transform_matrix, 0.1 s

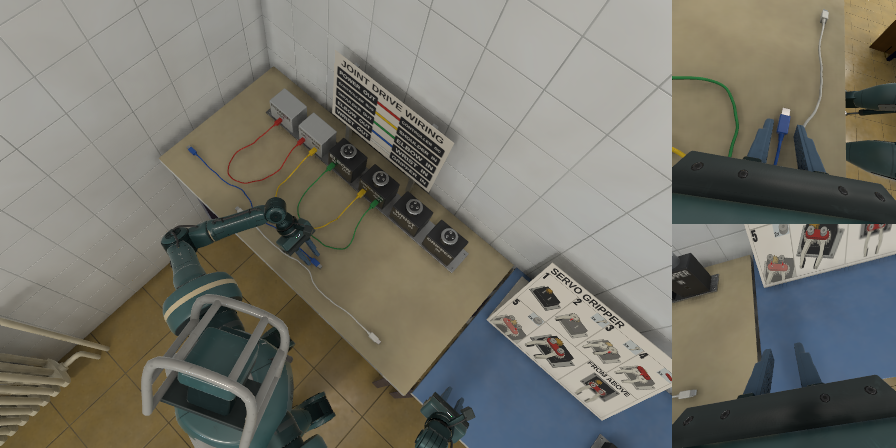R 483 -300 930, 68 18 -71, 25 -97 0, 30. L 371 258 830, 18 -64 -74, -96 -28 1, 30. Base. Camera 171 -124 2262, 21 29 -93, 85 -53 3
right matrix: 0.689 0.253 0.679 0.483 0.182 -0.967 0.176 -0.300 0.702 0.002 -0.713 0.930; gripper: 0.030
left matrix: 0.212 -0.960 0.181 0.371 -0.713 -0.279 -0.643 0.258 0.668 0.007 -0.744 0.830; gripper: 0.030
base: 0.000 0.000 0.000

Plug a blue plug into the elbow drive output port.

right matrix: 0.689 0.253 0.679 0.483 0.182 -0.967 0.176 -0.300 0.702 0.002 -0.712 0.931
left matrix: 0.212 -0.960 0.182 0.374 -0.717 -0.280 -0.639 0.247 0.664 0.005 -0.747 0.818
